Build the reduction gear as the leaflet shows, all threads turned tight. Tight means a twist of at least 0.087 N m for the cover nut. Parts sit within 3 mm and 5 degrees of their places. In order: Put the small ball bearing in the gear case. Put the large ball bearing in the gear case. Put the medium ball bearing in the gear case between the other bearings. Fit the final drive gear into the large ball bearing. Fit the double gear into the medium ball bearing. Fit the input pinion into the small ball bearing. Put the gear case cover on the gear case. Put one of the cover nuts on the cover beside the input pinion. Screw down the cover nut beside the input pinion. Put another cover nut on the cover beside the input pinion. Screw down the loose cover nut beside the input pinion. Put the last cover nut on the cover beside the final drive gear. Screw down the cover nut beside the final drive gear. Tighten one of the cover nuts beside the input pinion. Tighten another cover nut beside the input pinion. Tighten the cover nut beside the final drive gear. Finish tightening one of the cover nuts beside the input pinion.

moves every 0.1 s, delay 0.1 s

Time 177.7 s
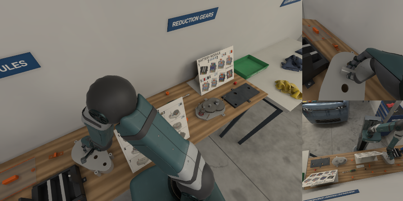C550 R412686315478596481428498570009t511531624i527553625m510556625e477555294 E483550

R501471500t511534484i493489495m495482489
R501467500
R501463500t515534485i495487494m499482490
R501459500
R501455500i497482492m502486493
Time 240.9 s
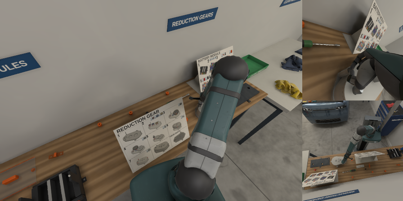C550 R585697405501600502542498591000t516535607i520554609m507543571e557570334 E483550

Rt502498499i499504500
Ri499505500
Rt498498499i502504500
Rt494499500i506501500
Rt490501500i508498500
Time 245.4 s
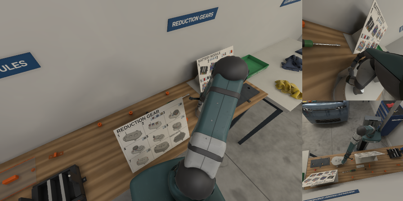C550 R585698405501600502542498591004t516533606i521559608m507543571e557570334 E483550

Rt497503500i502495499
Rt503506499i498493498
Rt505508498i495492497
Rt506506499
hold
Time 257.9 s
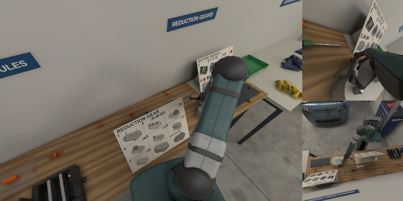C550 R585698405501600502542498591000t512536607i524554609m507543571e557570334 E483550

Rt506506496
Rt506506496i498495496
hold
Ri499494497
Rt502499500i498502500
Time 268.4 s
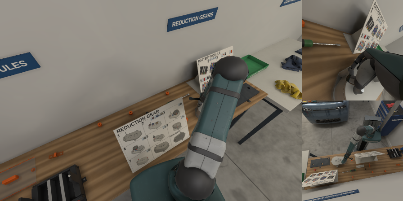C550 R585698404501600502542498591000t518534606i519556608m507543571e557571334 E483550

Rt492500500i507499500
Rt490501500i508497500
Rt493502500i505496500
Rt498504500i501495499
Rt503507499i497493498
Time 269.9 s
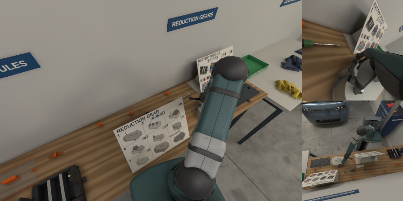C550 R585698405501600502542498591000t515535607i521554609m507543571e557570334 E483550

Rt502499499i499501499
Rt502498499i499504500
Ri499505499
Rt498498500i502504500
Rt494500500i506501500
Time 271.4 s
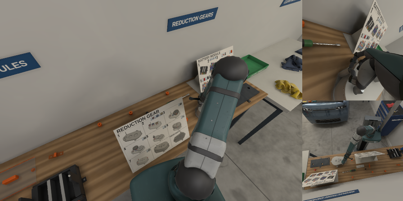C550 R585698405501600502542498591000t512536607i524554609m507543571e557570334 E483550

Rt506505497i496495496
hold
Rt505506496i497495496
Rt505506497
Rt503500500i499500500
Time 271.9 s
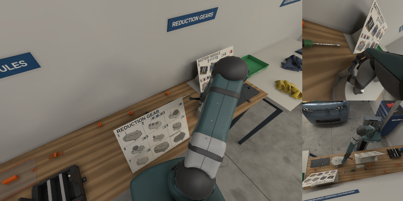C550 R585698405501600502542498591000t516535607i520554609m507543571e557570334 E483550

Rt502499499i499503500
Rt502498499i500505500
R500501500t499498499i501505500
Rt495499500i504502500
Rt491500501i507499500
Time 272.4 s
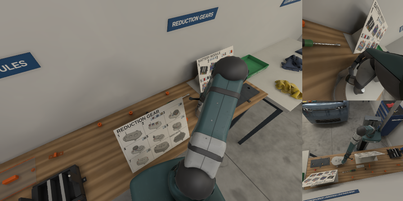C550 R585698404501600502542498591003t519533606i519559608m507543571e557571334 E483550

Rt491501501i508496500
Rt494502500i505496500
Rt499504499i500494499
Rt504507498i496492497
Rt506508498i495492497
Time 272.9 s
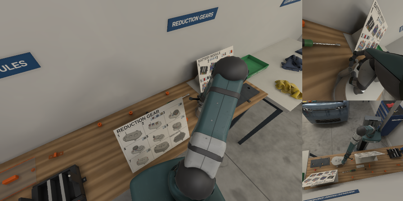C550 R585698404501600502542498591000t509535606i527555608m507543571e557571334 E483550

Rt505505499
Rt505505499i496495497
Rt506505498
hold
Rt507505497i497494496
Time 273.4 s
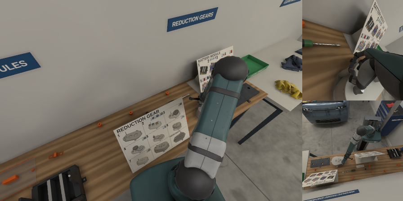C550 R585698405501600502542498591000t511537607i524554609m507543571e557570334 E483550

hold
Rt507505497i497494496
Rt506506496
hold
Rt502499499i499501499
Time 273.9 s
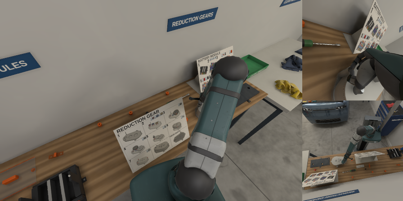C550 R585698405501600502541498591000t516535607i519555609m507543571e557571334 E483550

Rt502498499i500505499
Rt501498499
Rt497498500i503504500
Rt493500500i506500500
R500499500t490501501i508497500
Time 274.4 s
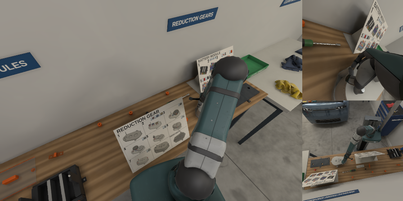C550 R585698404501600502542498591004t518533606i519559608m507543571e557571334 E483550

Rt492502500i506496500
Rt497503500i502495499
Rt503506499i498493498
Rt505508498i495492497
Rt506506499
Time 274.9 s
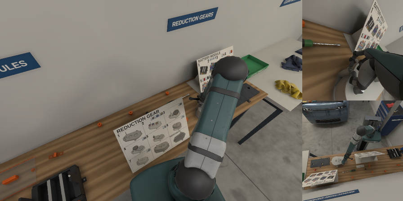C550 R585698404501600502542498591000t509536606i526554607m507543571e557571334 E483550

hold
hold
Rt506504497
Rt507504497i497494496
Ri496495496
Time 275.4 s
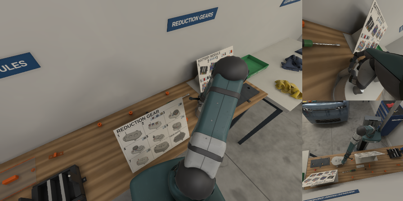C550 R585698405501600502542498591000t511537607i524554609m507543571e557570334 E483550

Rt508505497
Rt508505497i497495497
Rt508505497
Rt506498500i499501500
Rt506497499i499504500
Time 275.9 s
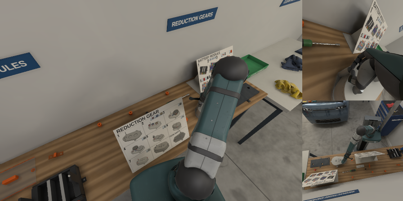C550 R585698405501600502542498591000t513536607i519554608m507543571e557571334 E483550

Rt506497499i499506500
Rt500498500i501504500
Rt495499500i505501500
Rt491501501i508498500
Rt491502500i508497500
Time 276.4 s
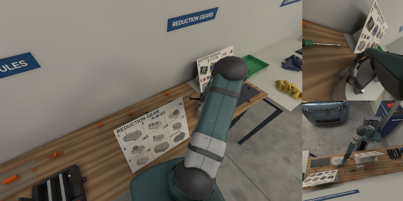C550 R584698404501600502542498591004t516533606i522559608m507543571e557571334 E483550

Rt495503500i504496500
Rt500505499i499494499
Rt504507498i495492497
Rt505507498i495492497
Rt505504499i496494497
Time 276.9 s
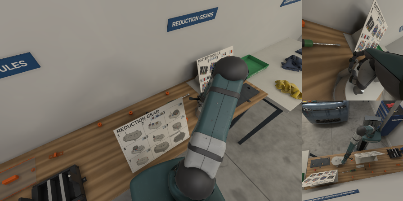C550 R585698404501600502542498591000t510537606i525553608m507543571e557571334 E483550

Rt506504499
Rt507504498
Ri497494496
Rt507504497i496495496
Rt507505497
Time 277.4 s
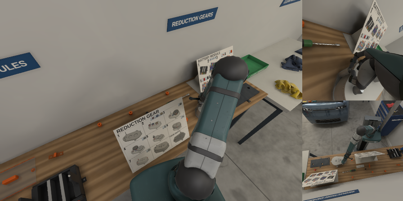C550 R585698405501600502542497591000t511537607i523554609m507543571e557570334 E483550

Rt508505497
Rt508505497
Ri500495497
Rt506502498i500497498
Rt506499499i499503499
Rt506496500i499506500
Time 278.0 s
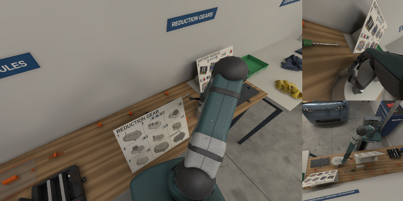C550 R585698405501600502542498591000t513535606i519554608m507543571e557571334 E483550

Rt505497500
hold
Rt500499500i501501500
Rt499500500
R501500500t500501500i499500500
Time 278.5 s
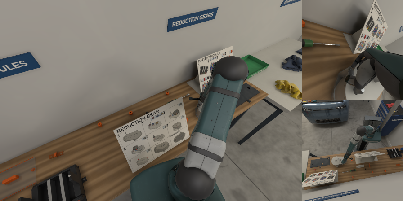C550 R585698404501600502542498591005t519532606i519560608m507543571e557571334 E483550

Rt499500500i499501500m500500502
R500500500i499502499m500500503
hold
Rt500498501i500504500m500500502
Rt500498500
R500501500
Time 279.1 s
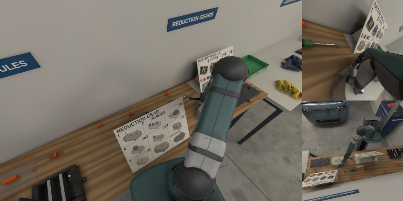C550 R585698404501600502542498591006t518532606i518562607m507543574e557571334 E483550

hold
R500501500
hold
R500501500
hold
hold
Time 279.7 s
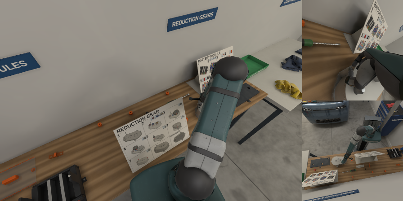C550 R585699404501600502542498591009t518530606i518564608m507543574e557571335 E483550

R500501500
hold
hold
R500501500
hold
hold
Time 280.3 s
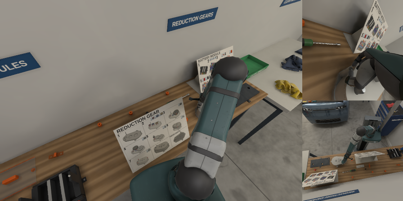C550 R585699405501600502542498591009t518530606i518564608m507543574e557571335 E483550

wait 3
R500499500
R500498500
R500497500
hold
R500498500
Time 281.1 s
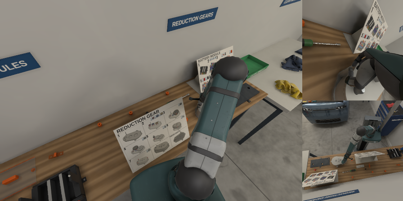C550 R585698405501600502542498591009t518530606i518564608m507543574e557571335 E483550

hold
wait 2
Rt500505500i500495500
hold
Ri501495500
Rt500501501i501495500
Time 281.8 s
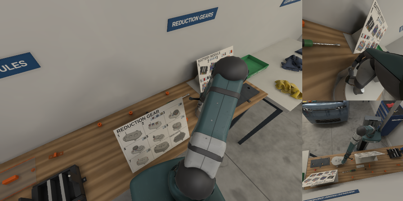C550 R585698405501600502542498591004t518533606i518561608m507543574e557571334 E483550

Rt500497500i501495500
Ri500495500
Ri500495500
Rt500501499i500499499
Rt500504499i500498498m500500499
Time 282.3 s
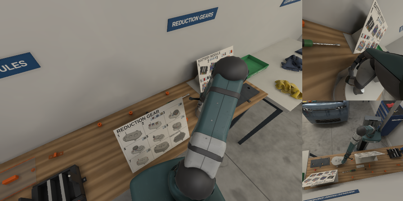C550 R585698405501600502542498591003t518531606i519554609m507543574e557571334 E483550

Rm500500497
Rt500504499i500497498
Rt500504498i501496498m500500497
Rt500505498i501494498m500500497
Ri501494497m500500497
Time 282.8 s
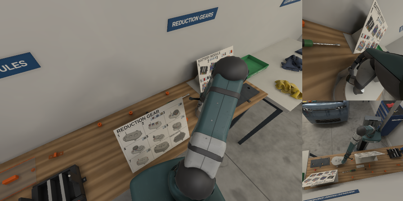C550 R585698405501600502542498591000t518534606i519555608m507543571e557571334 E483550

Rt500506497i501493496m500500497
hold
Rm500500497
hold
Rm500500497
hold
hold
Rm500501498
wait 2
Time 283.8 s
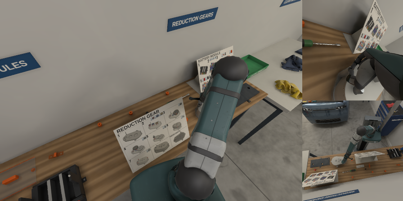C550 R585698405501600502542498591000t518534606i519554608m507544563e557571334 E483550

Rt501503498i501496498
Rt499500500i500499500m500499501
Rt500498500i500502500
Rt500495500i499505500
Rt500496500
Rt500499500i499505500m500500503
Rt500502500m500500506
Rm499501507
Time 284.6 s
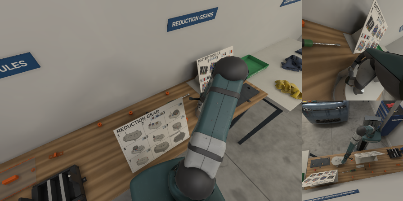C550 R585698405501600502542498591007t517530606i518559608m507543564e557571334 E483550

Rm499500506
Rm500500502
Rm500500502
Rm500500502
hold
R500500500499498499500m500500502
R500501500498495497500
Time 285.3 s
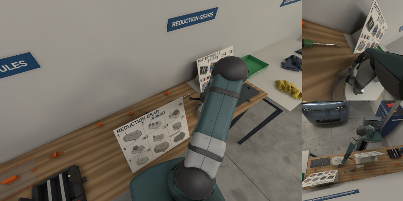C550 R585698405501600502542498591005t517532606i518561608m506543573e557571334 E483550

R499502500499494496500
hold
R500500500
hold
hold
hold
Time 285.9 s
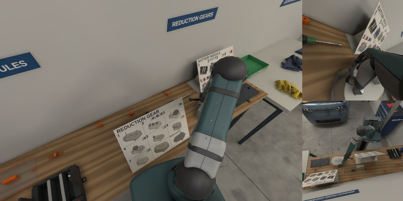C550 R585699405505600501536497593005t517532606i518561608m506543574e557571335 E483550

Rt500505500i501494500
hold
Rt500503500
Rt500498499i500494499
Rt501501498i501496498
Rt501503498m500500499
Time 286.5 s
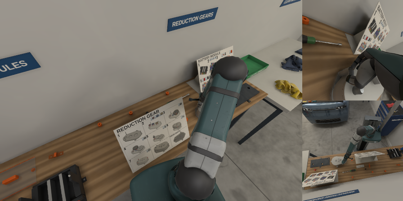C550 R585698405505600501536497593001t517533607i519555609m506543574e557571335 E483550

Rt501505498i501497498m500500498
hold
Rm500500498
Ri500496497m500500498
Rt500505498i500495497
hold
Rt500506497i501494497m500500499
hold
Rt501507497i502493496m500500498
hold
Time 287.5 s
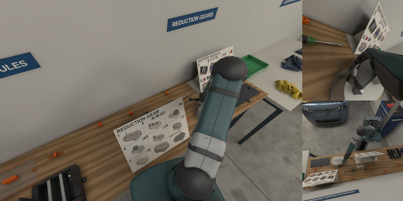C550 R585698405505600501536497593000t518534606i519555608m506543570e557571335 E483550

Rt501508496i502492495
Rt501510496i501491495
hold
Rt501511495i500490494m500501499
hold
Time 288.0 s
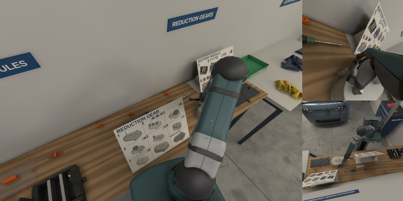C550 R585698405505600501536497593000t517535606i521555608m506543568e557571335 E483550

Rt502512494i501489493m500501498
hold
Rt504513493i503487492
hold
hold
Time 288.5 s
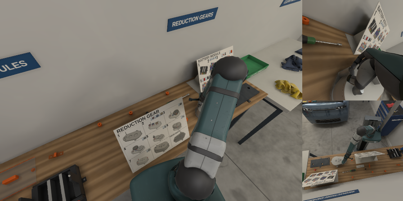C550 R585698405505600501536497593000t516535606i519555608m506545566e557571335 E483550

Rt503515492i503486491m500500499
hold
Rt503516491i503485490
hold
Ri503484489m500500499
R500501500500502502500t503517490
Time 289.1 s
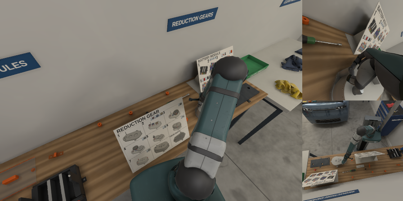C550 R585698405505600501536497593000t517535607i519555609m507545565e557571335 E483550

R501501500501506504500
R501501499502509506500t504518489i503483488m500500499
R501501499503510507500
R501501499504510507500t505519488i504482487m500500499
R501502499504510507500
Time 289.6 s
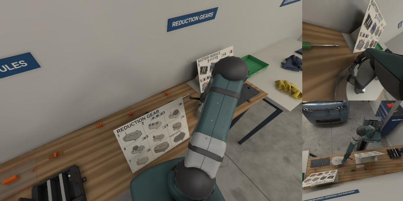C550 R585698405496600504548498588000t516535607i519555609m507545564e557571334 E483550

R501502499504510506500
R501502499504510506500
R500502499504510507500
R500502499505510507500
R500502499505510506500
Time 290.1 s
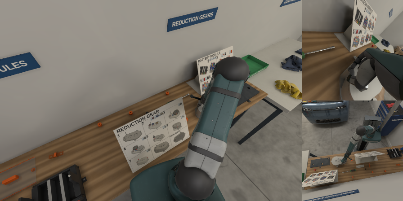C550 R584698405487598514563498578000t516535606i519555609m507545564e558571334 E483550

R500502499505510506500
R500502499506510506500
R500502499506510506500
R500502499506509506500
R500502499507509506500
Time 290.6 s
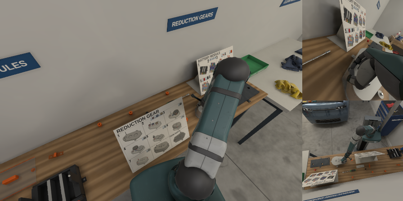C550 R584698405480594527576498565000t516535606i519555609m507545564e558571334 E483550

R500502500506507504500
R500502500503504502500
hold
hold
R500500501500500500500
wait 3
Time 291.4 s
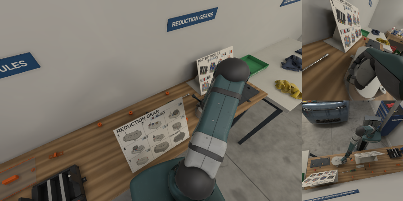C550 R584698405478591535581497559000t517535607i519555609m507545564e559572335 E483550

Rt504517491i504484489m500501499
Rt502507497i502493496m500500499
Rt500499500i500501500m500499500
Rt500497500i500503500m500499501
Rt500495501i499505500m500500501
Rt500495500
Rt500499500i499505500m500500504
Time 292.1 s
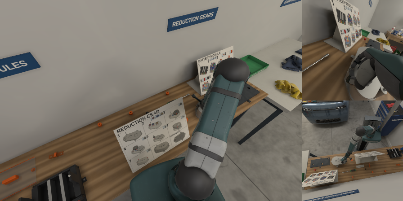C550 R584698405478591535581497559005t516532607i519558609m507544564e559572334 E483550

R500500499i499503499
Rt501502500m500500506
Rm500500506
Rm500500505
Ri500499500m500499503
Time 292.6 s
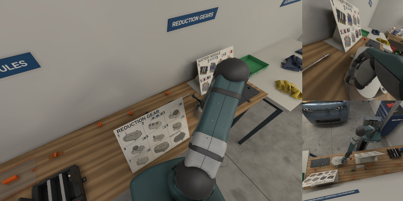C550 R584698405478591535581497559006t517532607i518562608m507544571e559572334 E483550

Rm500500502
Rt500497500i500502500
R500492500499499500500
R499482501498498500500i500503500
R495473502495494497500
R491469503491488495500
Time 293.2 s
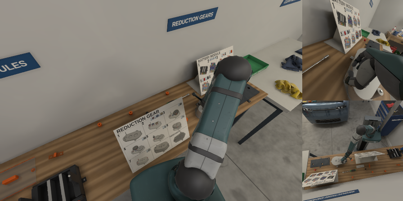C550 R584694405478592532580498561010t517530607i518564608m507544574e558569333 E483550

R487475504486483493500
R484485505483479492500m500500501
R483495505483476492500
R483500505484475492500
R482503505484475493500
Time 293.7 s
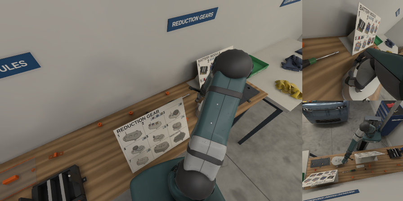C550 R577685405485599500554508584010t517529607i518565608m507544574e552562329 E483550

R481503504484475494500
R481504504485474494500
R481505504485474495500
R481504503486474496500
R481504502486473496500
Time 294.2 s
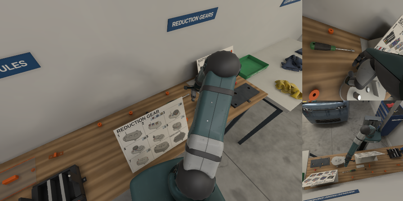C550 R569687406503595470513529595010t517529607i518565608m507544574e549566334 E483550

R481504502486473497500
R481505502487473498500
R481505501487473499500
R481505500488472499500
R481505499489472500500
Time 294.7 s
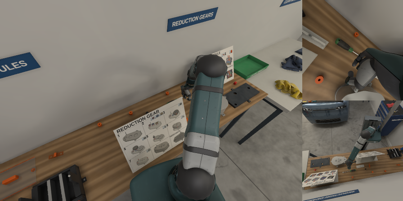C550 R560689406526585455470551580010t517529607i518565608m507544574e544573340 E483550

R481505498489472501500
R482505497489471501500
R482505496490471502500
R482504495490471502500
R482504495491472503500
